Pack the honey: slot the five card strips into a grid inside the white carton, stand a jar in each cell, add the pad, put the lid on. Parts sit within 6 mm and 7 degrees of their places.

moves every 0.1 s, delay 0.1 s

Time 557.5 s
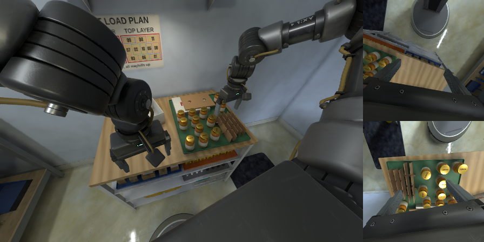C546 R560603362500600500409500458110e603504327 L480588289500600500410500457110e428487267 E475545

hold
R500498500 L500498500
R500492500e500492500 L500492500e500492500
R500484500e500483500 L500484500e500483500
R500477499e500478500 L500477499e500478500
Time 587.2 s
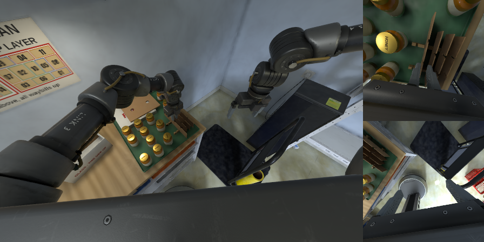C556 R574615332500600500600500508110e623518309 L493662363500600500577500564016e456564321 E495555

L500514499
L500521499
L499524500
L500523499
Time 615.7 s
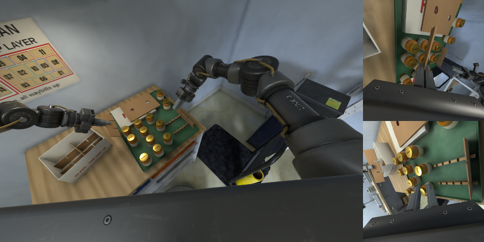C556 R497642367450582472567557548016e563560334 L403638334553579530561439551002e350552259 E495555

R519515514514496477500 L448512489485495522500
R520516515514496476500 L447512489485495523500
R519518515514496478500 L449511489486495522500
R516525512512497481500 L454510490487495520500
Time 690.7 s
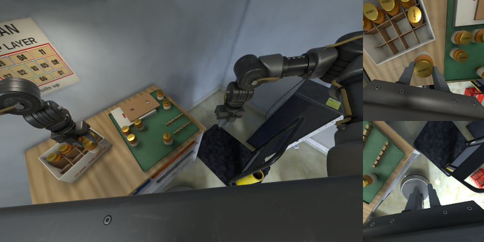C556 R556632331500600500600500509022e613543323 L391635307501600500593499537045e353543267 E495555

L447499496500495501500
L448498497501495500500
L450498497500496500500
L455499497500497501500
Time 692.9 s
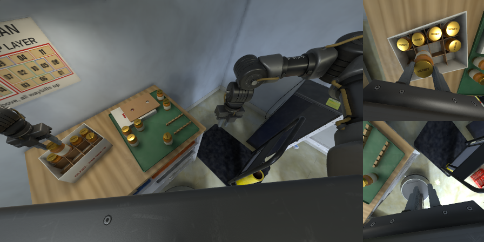C556 R556632331500600500600500509022e612543323 L353639305500600500588500547045e347549249 E495555

L500527500
L500525499
L500524499
L500524499
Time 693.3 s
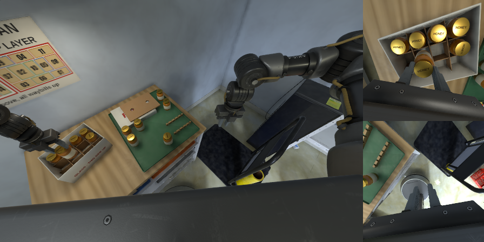C556 R556631331500600500600500509022e613542323 L353651305500600500588500547045e348552253 E495555

L501523500e502514506
L501522501e502516505
L500518500
L500511500
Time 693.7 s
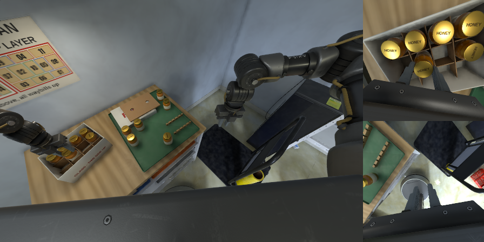C556 R556632331500600500600500509022e613543323 L353662305500600500588500547045e349557255 E495555

L501504499
hold
hold
hold
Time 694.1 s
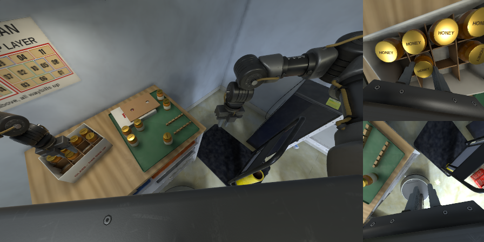C556 R556632331500600500600500509022e612543323 L353664305500600500588500547045e349558256 E495555

L500500500500500500510
L500500499500500500509
hold
hold
hold
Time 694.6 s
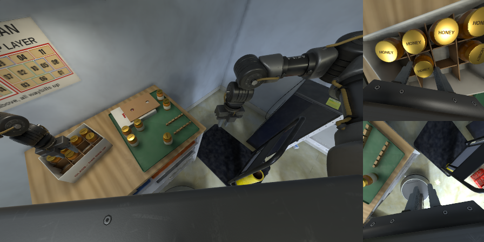C556 R556632331500600500600500509022e612543323 L353664305500600500588500547055e349558256 E495555

L500500500
hold
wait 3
L500492500
L501483500
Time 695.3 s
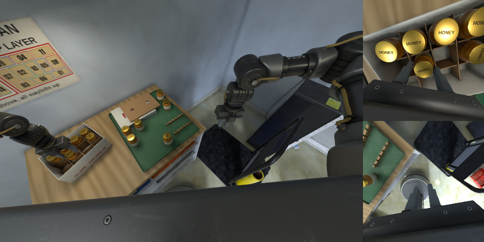C556 R556632331500600500600500509022e613543323 L353663305500600500588500547054e348558255 E495555

L505475501
L512472502500501500508
L527478506500503500500
L541486509500503500500
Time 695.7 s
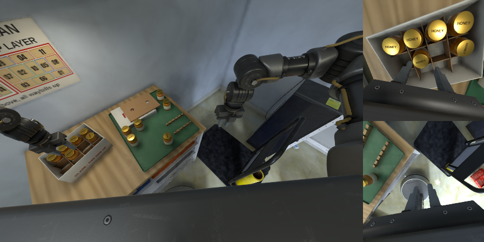C556 R556632331500600500600500509022e613543323 L356654306500600500589500546062e348555253 E495555

L550494511499504500500
L553499511499504500500e510497531
L554501511500504500500
L554500511500505499500
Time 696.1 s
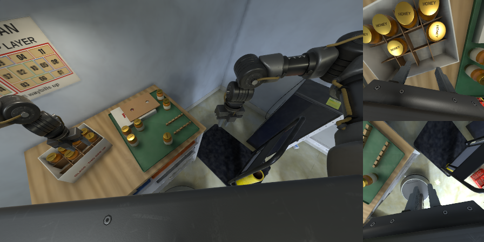C556 R556631331500600500600500509022e612542323 L378651310499600500591501541062e351553262 E495555

L554501510500505499500
L554501510500504499500
L554501511500504500500
L554501511500505500500e531502543
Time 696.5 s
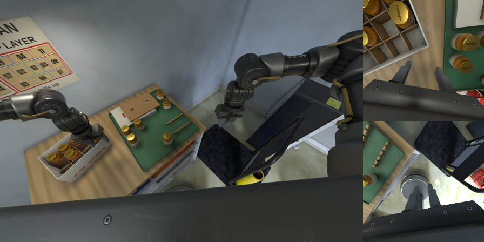C556 R556631331500600500600500509022e613542323 L401651315500600500594500535062e358554278 E495555

L554501511500505500500e534501542
L555501511500504499500e537503540
L554501511500504499500e539505537
Re500504500 L554500511500505500500e541503536
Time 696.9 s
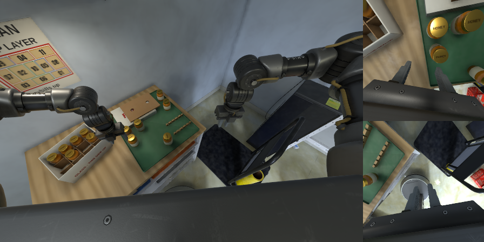C556 R556632331500600500600500509022e612543323 L427653320500600500596500528062e377557300 E495555

L553500510500505500500e544502533
L554501511500504500500
L553500511500504500500
L554501510500504499500
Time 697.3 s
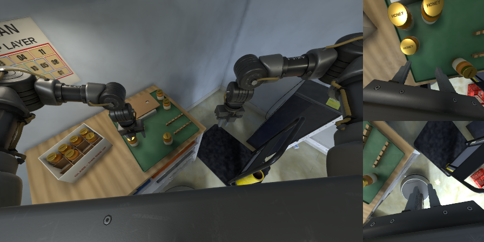C556 R556632331500600500600500509022e613544323 L447653324500600500597500522062e392557310 E495555

L553501510500504499500
L553501511500505500500
L549500511501504500500
L545500509501504500500e545500510
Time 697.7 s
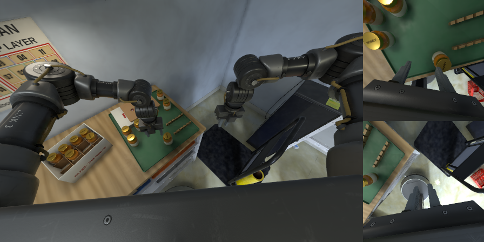C556 R556632331500600500600500509022e613544323 L472653330500600500599500515062e418560321 E495555

L534500506500503500500e534499506
L523500504e522499503
L511500502500501499500
hold
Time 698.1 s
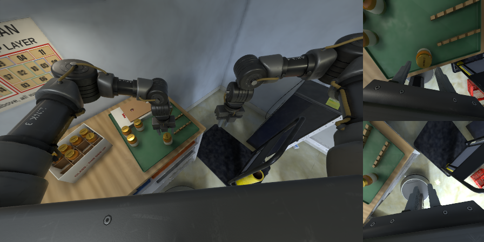C556 R556632331500600500600500509022e612544323 L483654331500600500599500512062e428560322 E495555

hold
hold
L500500500
hold
L500501500
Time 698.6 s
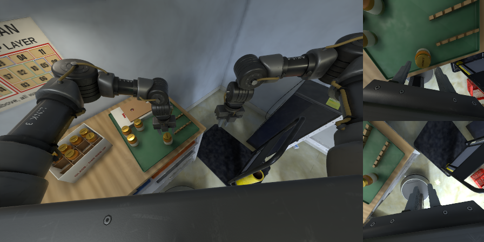C556 R556632331500600500600500509022e612544323 L483653332500600500599500512062e429560323 E495555

L499506500
L499511500
L500517500
L500521500
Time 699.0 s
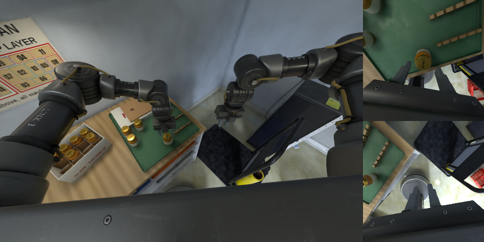C556 R556632331500600500600500509022e613544323 L483657332500600500599500512062e429561322 E495555

L500519500
L500514500
L500507500
hold
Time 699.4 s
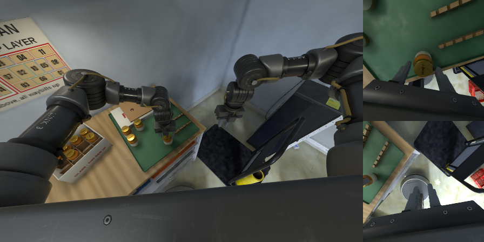C556 R556632331500600500600500509022e613544323 L483664332500600500599500512062e430567322 E495555

hold
L500500500500500500472
hold
hold
hold
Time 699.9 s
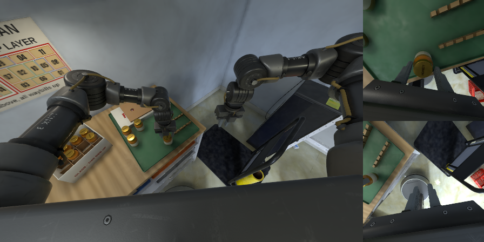C556 R556632331500600500600500509022e613544323 L483664332500600500599500512045e430567322 E495555

hold
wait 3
L500491499
L500480499
L500466500
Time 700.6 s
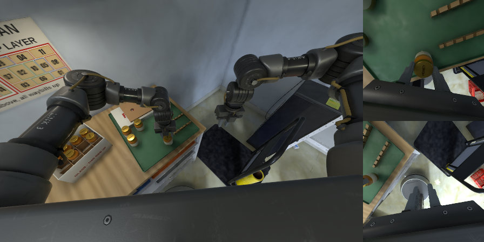C556 R556632331500600500600500509022e613544323 L483662332500600500599500512045e429565322 E495555

L499454500e498461504
L494450499e493450501
L486452499e487448497
L470464497500499500500e474458493
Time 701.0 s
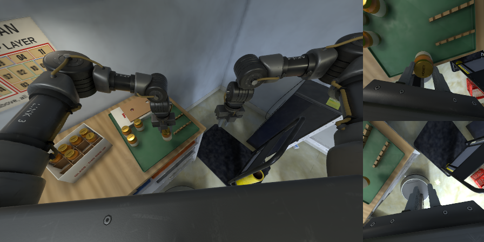C556 R556632331500600500600500509022e612544323 L481644331500600500599500512045e426546322 E495555

L455475496500498500500e460472489
L447488496500498500500e453487487
L443496495500498500500e448495483
L444499495500498500500e449497480
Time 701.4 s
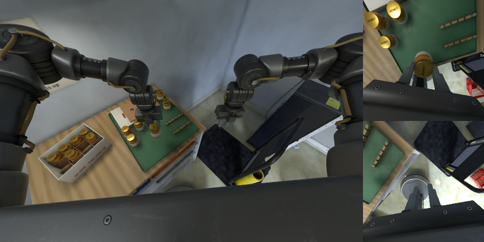C556 R556632331500600499600500509022e612544323 L465635330500600500599500514045e412539318 E495555

L444499495e451498477
L445498496500498501500e453498475
L444499495e457499473
L443499495500498500500e457498469
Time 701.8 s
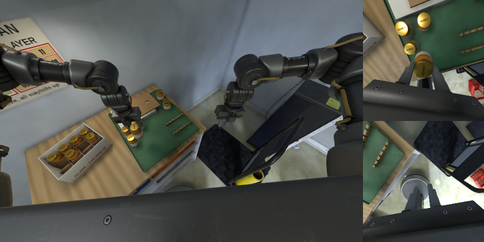C556 R556632331500600500600500509022e613544323 L442635328500600500599500516045e391539309 E495555

L444499495500498500500
L444499495500498500500
L444499495
L445499495500498500500
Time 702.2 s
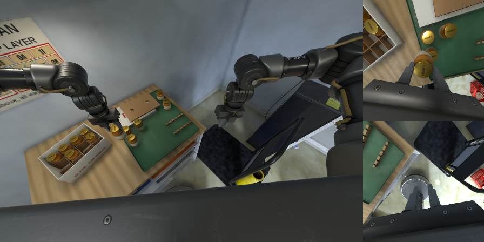C556 R556632331500600500600500509022e613544323 L418635326500600500598500519045e373539295 E495555

L445499495
L448499495500498501500
L452499496500498501500
L465498497
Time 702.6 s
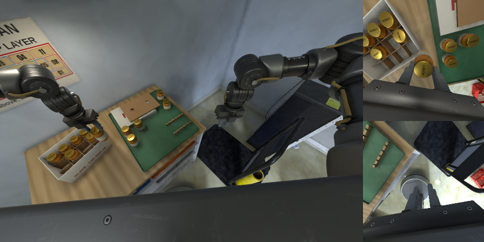C556 R556632331500600500600500509022e613544323 L391635324500600500598500522045e359541277 E495555

L477498498
L490499499
L497499500
hold
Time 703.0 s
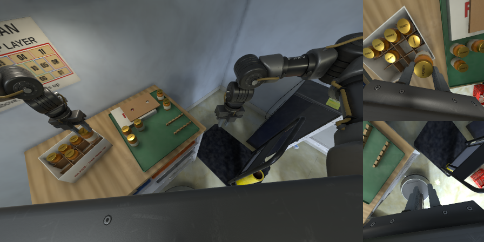C556 R556632331500600500600500509022e613544323 L383635323500600500597500522045e357542274 E495555

hold
hold
L501506500
L501514500
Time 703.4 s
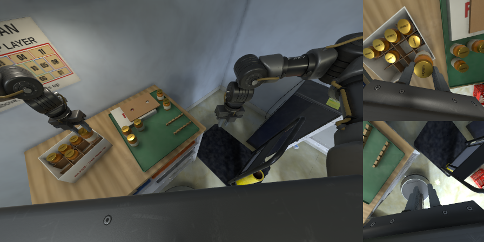C556 R556632331500600500600500509022e613544323 L383636323500600500597500522045e357542274 E495555

L501522500
L501528500
L501528499
L500526499
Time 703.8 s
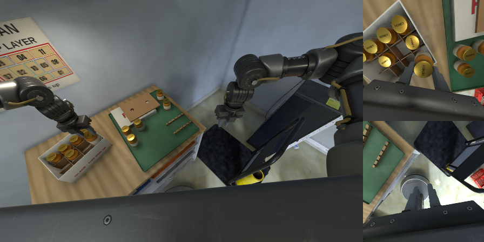C556 R556632331500600500600500509022e613544323 L383646323500600500597500522045e358546276 E495555

L499525499
L498524499
L499524499e502517503
L499523500
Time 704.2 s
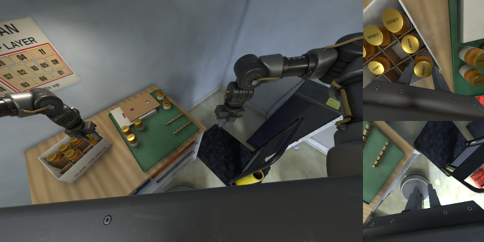C556 R556632331500600500600500509022e613544323 L382657323500600500597500522045e359553278 E495555

L500518500
L500511500
hold
hold
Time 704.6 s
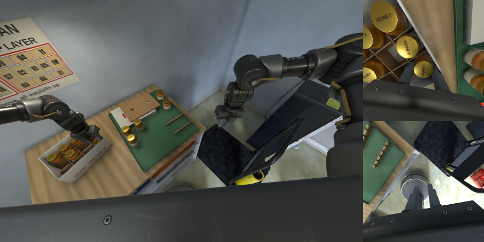C556 R556632331500600500600500509022e613544323 L382665323500600500597500522045e359558279 E495555

hold
hold
L500501499500499500510
L500501499500499500505
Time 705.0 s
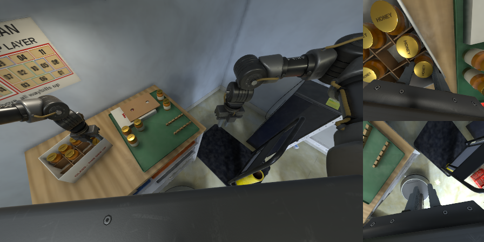C556 R556632331500600500600500509022e613544323 L382665323500600500597500523047e359558279 E495555

hold
hold
hold
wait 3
R506501496500502500540e504495497 L500493500
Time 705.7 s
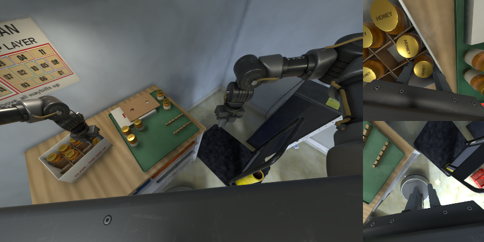C556 R556632331500600500600500509022e613544323 L382665323500600500597500523050e359559279 E495555

R513503491500503500500e508490494 L501484500
R523505484501505500500e518488488 L505474500500501500500
R532507477500507500500e525493483 L511468499
R538508472500509500500 L524468499500502500500
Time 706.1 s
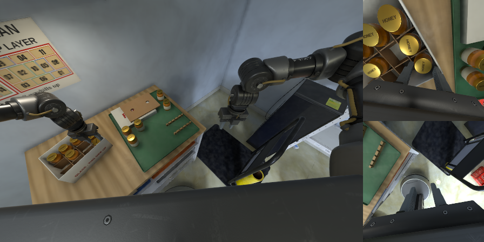C556 R562633327500600500600500504045e617540320 L383659323500600500597500523049e359555278 E495555

R542509470500510500500 L537470499499503500500
R543511470500509500500 L545477498499504500500
R543510471500509500500 L548480498500504500500
R542509470500510500500 L549483498500503500500e519489525
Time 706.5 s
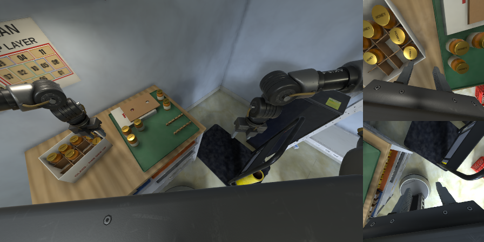C556 R579637315500600500600500491062e633543309 L396646323500600500598500519050e361549282 E495555

R542509469499510500500 L549483498499503500500e524487529
R542510469499510500500 L549483498499504500500e526489529
R542510470500509500500 L548483498500504500500e527489527
R542510470500509499500 L545485498500504500500e529489526
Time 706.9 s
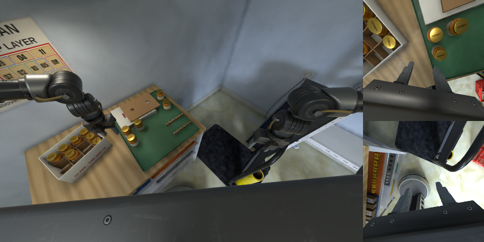C556 R597641302500600500597500476062e650549288 L417639322500600500599500514050e370545293 E495555

R541509470500509499500 L540486498499503500500e527489523
R539508472500509500500 L530490499499502499500e524486517
R534507476500508500500 L519493499500502499500e517484510
R525505482500506499500 L509497499
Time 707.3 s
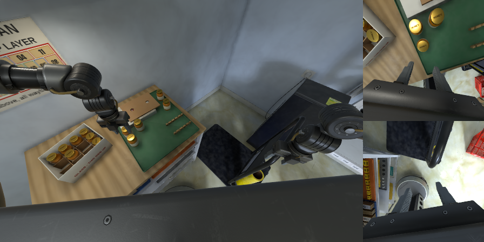C556 R616646288499600500592501462062e662556253 L435633321500600500600500509050e383537304 E495555

R516503488500504499500
R507502495
hold
hold
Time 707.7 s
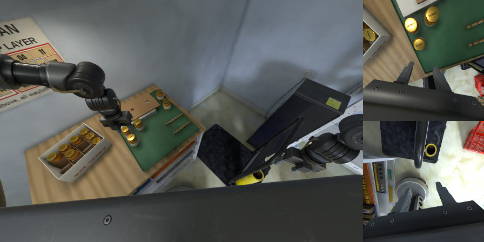C556 R622647284500600500590500457062e663557246 L437632321500600500600500508050e384537304 E495555

hold
hold
B500500504
B500500511
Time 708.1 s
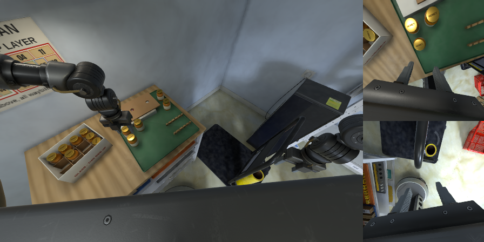C556 R622647284500600500590500457062e663557246 L437632321500600500600500508050e384537304 E495555

B500500521
B500500529
L498500499 B500500536
B500500543
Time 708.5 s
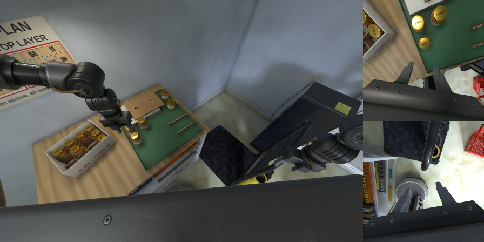C556 R622647284500600500590500457062e663557246 L437632321500600500600500508050e384537304 E495555

R500499501 B500500551
R499499501 B500500556
B500500561
B500500567
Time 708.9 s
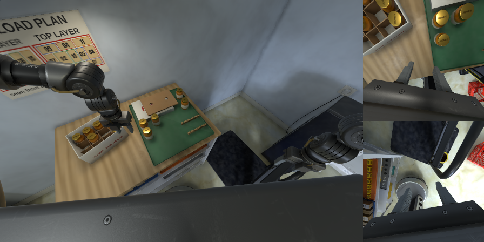C556 R622647284500600500590500457062e663557246 L436632321500600500600500508050e384537304 E495555

B500500572
R500500500 B500500577
L499500499 B500500579
B500500581
